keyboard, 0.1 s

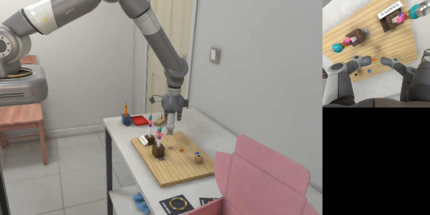R 68 493 1033, -1 100 0, 11 0 99, 22, tips 0 -24 158, 30 124 157, 0 21 160, -30 125 157. Base. Camera 602, 2 35 94, 100 -5 0

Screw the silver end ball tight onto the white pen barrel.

> d2 f18 w1
